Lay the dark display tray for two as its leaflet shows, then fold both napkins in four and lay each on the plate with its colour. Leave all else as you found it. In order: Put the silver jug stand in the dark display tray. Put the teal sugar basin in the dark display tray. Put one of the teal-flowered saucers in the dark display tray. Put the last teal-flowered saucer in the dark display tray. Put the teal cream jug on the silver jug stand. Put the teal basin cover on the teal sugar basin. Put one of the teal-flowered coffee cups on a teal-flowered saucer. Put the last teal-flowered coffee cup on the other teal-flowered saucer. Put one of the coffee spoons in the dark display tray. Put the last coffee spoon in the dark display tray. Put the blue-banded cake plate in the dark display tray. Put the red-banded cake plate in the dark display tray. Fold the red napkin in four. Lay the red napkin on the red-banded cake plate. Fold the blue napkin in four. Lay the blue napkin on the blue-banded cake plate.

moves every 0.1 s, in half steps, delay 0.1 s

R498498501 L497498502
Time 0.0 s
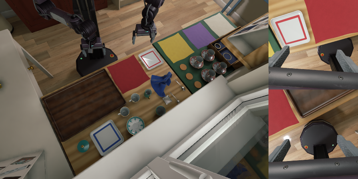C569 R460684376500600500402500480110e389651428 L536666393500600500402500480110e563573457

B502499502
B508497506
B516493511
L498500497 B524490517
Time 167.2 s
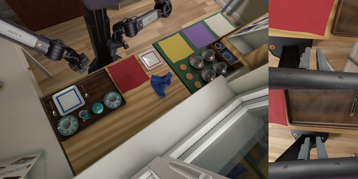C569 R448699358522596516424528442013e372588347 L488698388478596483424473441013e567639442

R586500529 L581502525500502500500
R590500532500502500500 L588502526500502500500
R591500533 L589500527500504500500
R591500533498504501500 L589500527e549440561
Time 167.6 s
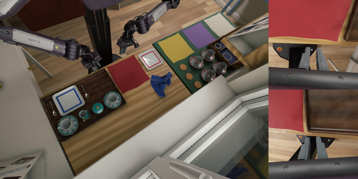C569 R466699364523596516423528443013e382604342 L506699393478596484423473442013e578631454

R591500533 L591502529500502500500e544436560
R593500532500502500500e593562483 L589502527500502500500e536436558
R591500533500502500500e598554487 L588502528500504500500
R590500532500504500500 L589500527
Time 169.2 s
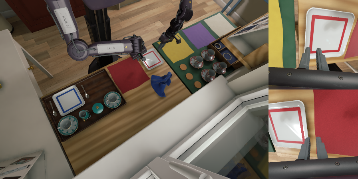C569 R537705387523596514419527449013e452634348 L578704413477596486419473448013e592594484

R529534508 L513540499
R524528509 L511532498
R516518507 L506522499
R504508502 L502510499
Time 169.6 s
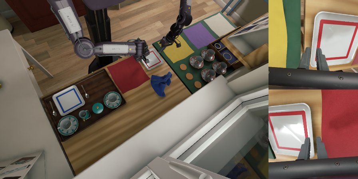C569 R544713389523596514419527449013e457635352 L581712413477596486419473448013e592599482

hold
R497498499
L497498502
R498500501 L498500501
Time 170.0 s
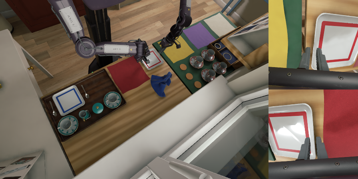C569 R545714389524596514419527449013e458635353 L582714412477596486419473448013e592600481

R499506503 L497508499
R501514502 L493514497
R503520501 L490518495500502500500
R502520503 L491520494
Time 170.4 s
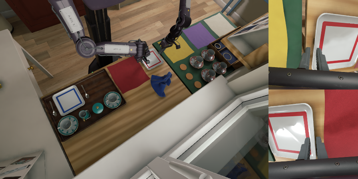C569 R546715389524596514419527449013e458635353 L581716412477596486419473448013e591602480

R502518503503502501500 L492520495
R502516503 L492516495
R501510502 L496510498
Re508494498 L497502499
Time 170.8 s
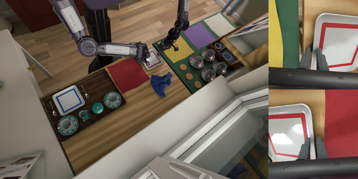C569 R547720390523596515418528450013e460636355 L580720411477596486419473449013e591605478

hold
hold
R497500499500500500487 L496500500500500500487
hold
hold
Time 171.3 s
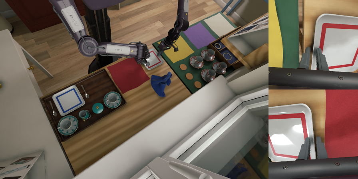C569 R547720390523596515418528450013e460635355 L580720411477596486418473449013e591606478

hold
L499500503
hold
R496500500498500501500
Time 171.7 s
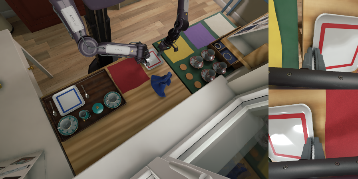C569 R547720390524596515418528450004e460635355 L580720411476596485419472449005e591606478

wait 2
R496492500 L499494503
R496486500 L498486501
R496476498 L500474500
R494468499 L497468499
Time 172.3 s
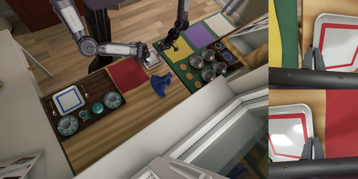C569 R547719390524596515418528449004e460635354 L580719411476596485419472449004e591605479

R494464499 L496464500
R493464497 L496464500
R490468495 L493468497
R486474492 L489474493
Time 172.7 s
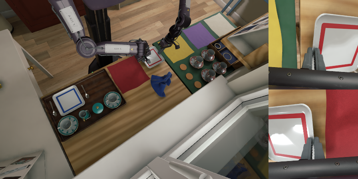C569 R546712390524596515418528449004e459635353 L579712410476596485419472449004e592601481

R478480488 L482480490
R471484483 L472484485e504500491
R457492475 L459490476
R448496469 L451494469
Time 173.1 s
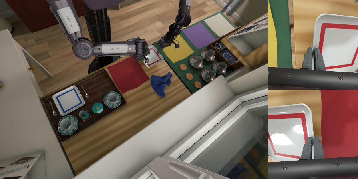C569 R542708387524596515418528449004e455634350 L575708408476596485419472449005e592600480

R441500466e452492471 L442498467
R440500464 L442498467
R440500464 L442498467
R440498464 L444498466
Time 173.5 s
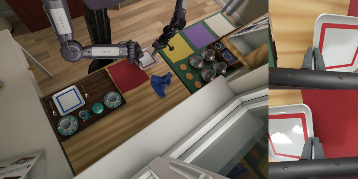C569 R531707380524596515419528449004e443633344 L564707400476596486419472449005e592606475

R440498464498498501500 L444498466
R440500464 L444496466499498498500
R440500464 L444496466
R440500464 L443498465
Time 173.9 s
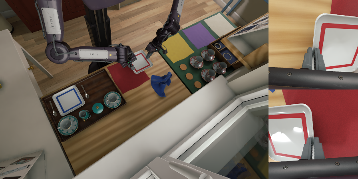C569 R518707372524596515419528449004e430631340 L551707393476596485419472449004e590613469

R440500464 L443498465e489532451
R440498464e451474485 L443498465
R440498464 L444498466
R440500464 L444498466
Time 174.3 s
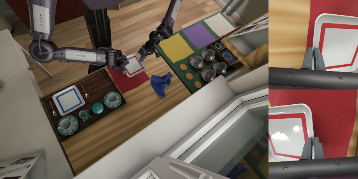C569 R506707364524596515419528449004e417627338 L539707385476596485419472449004e587620460

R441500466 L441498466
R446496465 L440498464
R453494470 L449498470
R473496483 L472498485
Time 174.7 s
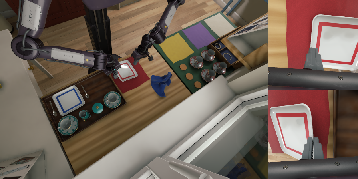C569 R493707356523596514419527448002e405621337 L527707377477596485419473448000e582627449

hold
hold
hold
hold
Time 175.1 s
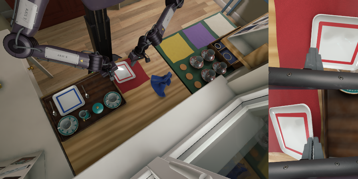C569 R490707353523596514419527448002e402619337 L523707374477596485419473448000e580628446

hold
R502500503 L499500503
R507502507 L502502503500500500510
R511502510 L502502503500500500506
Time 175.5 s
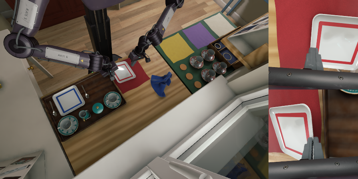C569 R490707353523596514419527448002e403619337 L523707374477596485419473448000e580628447

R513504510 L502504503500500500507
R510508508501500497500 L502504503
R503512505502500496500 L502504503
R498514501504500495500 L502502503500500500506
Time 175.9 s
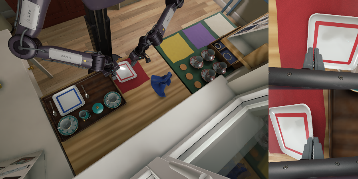C569 R493709355523596515419528448002e405621337 L524708375477596485419473448002e580628447

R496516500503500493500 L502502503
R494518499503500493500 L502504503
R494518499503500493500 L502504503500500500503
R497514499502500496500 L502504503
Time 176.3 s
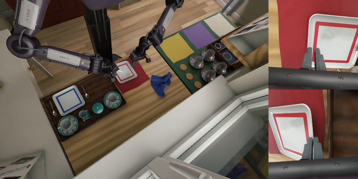C569 R492712355528594518420533449002e402621339 L524709375477596485419473448006e580628447

R497514499501500497500 L504504502
R498512501502500496500 L503504505
R497510502502500496500 L503502505500500500503
R496508500502500496500 L502502503
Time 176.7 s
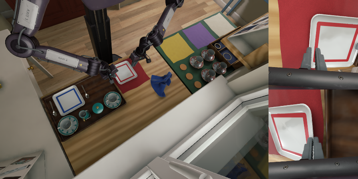C569 R492716354532593520422537450002e401622340 L525710376477596486419473448008e580628448

R497510499502500496500 L504504502
R498510501502500496500 L502504503
R498508501502500496500 L502504503498500501503
R498506501 L502504503
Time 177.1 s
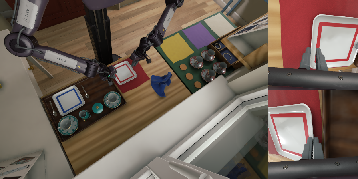C569 R492718354535591522423542451002e399622341 L526711376477596486419473448011e581628448

R498506501501500497500 L503502505
hold
hold
hold
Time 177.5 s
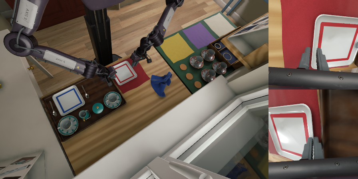C569 R491719354538589524425545452002e399622341 L526712376476596485419472448014e581628449

hold
L497506499
L496514498
L494520499498500501500
L494520499
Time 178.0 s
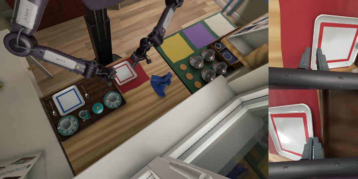C569 R491719354538590524424545452002e399622341 L526713376476596485419472449014e580629449

L494520499499500503500
L494520499498500504500
L494518499
L496514500
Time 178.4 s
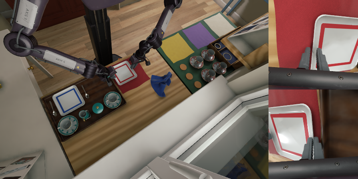C569 R491719354538590524424545452002e399622341 L525718375475595484419470449014e579630449

L498508501
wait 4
L499502503500500500486
hold
hold
hold
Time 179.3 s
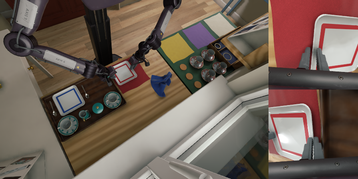C569 R491719354538590524425545452002e399622341 L524720375474595484419470449014e578631449

hold
hold
L501502502500500500500
hold
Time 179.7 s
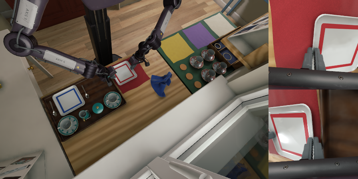C569 R491719354538590524425545452002e399622341 L524720375474595484420469449004e578631449

hold
R499494503 L501496502498500501500
R499490503500500500500 L501490502496500505500
R498486501 L500484500495500508500
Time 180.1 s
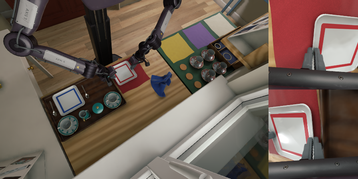C569 R491719354538590524424545452002e399622341 L524720375473595483420468449004e578631450

R498484501500500500500 L498482501495500508500
R499484503 L499482503495500508500
R499484503502500499500 L499482503495500508500
R500484500 L498480501495500508500
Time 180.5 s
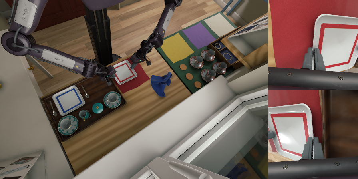C569 R491716354538589524425545452002e397620341 L524717375467592479422461451003e580629453

R500486500 L498482501494500506500
R501486502500500500500 L498484501494500506500
R499488503 L499486503497500507500
R499492503
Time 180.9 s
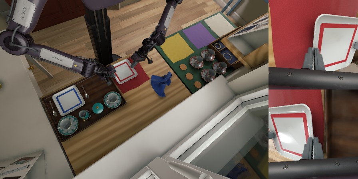C569 R491713354539588525425547453002e396619341 L524713375462589476425455452003e581628456

L498496501
hold
hold
R497498499 L494498499
R493498497 L491498496
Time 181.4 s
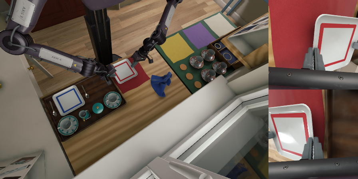C569 R491712354540588525425547453002e396619341 L524712375460588475426453453002e582627457

R487500494 L487500494
R483500492 L483500492
R479498489 L479498489
R478498488 L476498487
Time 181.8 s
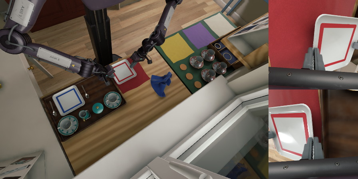C569 R489712352540588525425547453002e394617341 L521712373460588475426453453002e581629455

R476500487 L474500485
R474500485500498500500 L473498486e492508475
R474498485 L473498486
R474498485 L474498485
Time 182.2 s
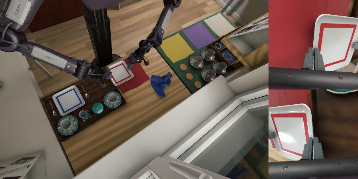C569 R484712349540588526426547453002e391615341 L516712370460588475426453452002e578631451

R476500487498500501500 L474500485
R476500487 L476500487
R476498487 L474498488
R474498485 L473498486500498500500
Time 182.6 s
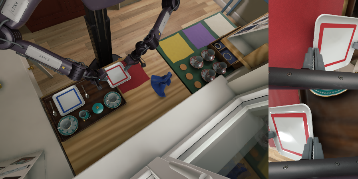C569 R478712345540588526426548453002e388612342 L511712366460588475426453452002e576633447

R476498484 L473498486
R477500486 L476498487
R476500487498500501500 L476498487
R476498487e495484496 L474498485
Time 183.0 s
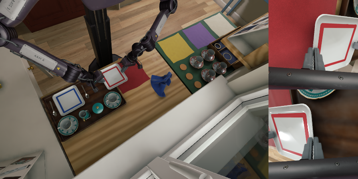C569 R472712342540588526426548452002e385609342 L505712362460588475426453452002e572635443

R476498487 L474498485
R477498486 L476498487499500498500
R477500486 L474500488
R476498487 L476498487
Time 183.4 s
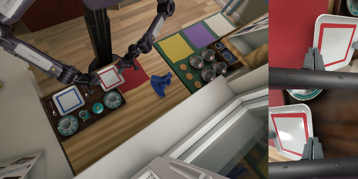C569 R467712338540588526426547452002e383606342 L499712359461588475426453452002e569637439

R476498487 L476498487500500500500
R477498486498498501500 L474498485e485502472
R476498484 L474498485
R477498486 L474498485
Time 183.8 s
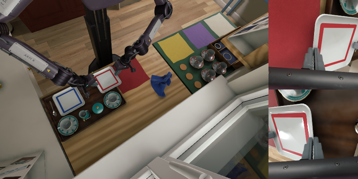C569 R461712334540588526426547452002e382603342 L494712355461588474426453452002e565638434

R476500487 L474498488
R476498487 L474498488
R476498487 L476498487500500500500
R478498488 L476498487
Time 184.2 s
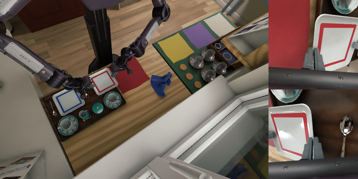C569 R456712331539588526426547451002e380601343 L488712352461588474426453452002e561639430

R477498486 L476498487
R478498488 L476498487
R481498488 L479498489
R483498492 L481498493
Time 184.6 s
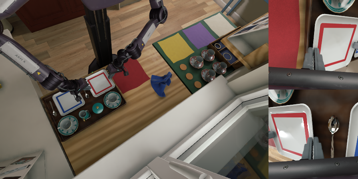C569 R450712327539588526427547451002e379600343 L483713348461588474426453451002e557640426

R490498495 L487498494
R493498497 L491498496
R497498499
hold
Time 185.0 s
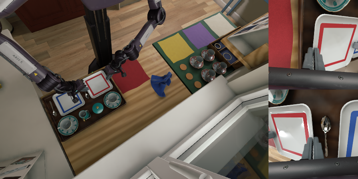C569 R447712325539588526426547451002e379599343 L479713346461588474426453451002e554640424

hold
R502502503498500504500 L500502504501500497500
R502506503496500505500 L500506504503500493500
R500510504495500508500 L500510504505500492500
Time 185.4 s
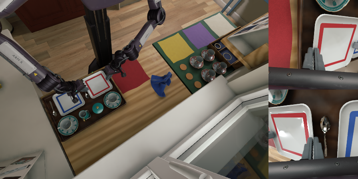C569 R447712325539589526426546451002e379599343 L479713346461588474426453451002e554640424

R500514504494500509500 L500512504506500491500
R502514503494500509500 L502514503505500490500
R502512503494500509500 L502514503505500490500
R500510504495500510500 L500512504506500491500
